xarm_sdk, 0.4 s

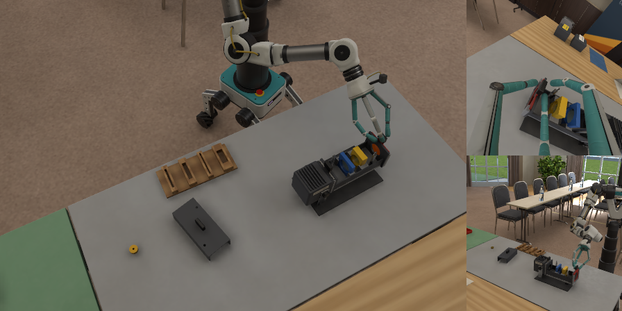R 780 -306 153, 78 -24 -58, -31 -95 -2, 30, tips 0 -23 199, 18 11 199, -18 11 199. Base. Camera 959 -1159 1291, -36 38 -85, 75 66 -3
arm.set_servo_cartesian([779.5, -305.5, 153.5, -178.1, -54.4, -19.6])
arm.set_gripper_position(147)
arm.move_thumb(0.0, -22.7, 199.3)
arm.move_index(17.8, 11.3, 199.3)
arm.move_middle(-17.7, 11.0, 198.9)
base.move(0.0, 0.0, 0.0)

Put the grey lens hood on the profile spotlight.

arm.set_servo_cartesian([780.2, -305.8, 200.7, -178.1, -54.4, -19.6])
arm.set_gripper_position(155)
arm.move_thumb(0.0, -23.1, 199.2)
arm.move_index(18.9, 11.3, 199.3)
arm.move_middle(-18.5, 11.0, 199.0)
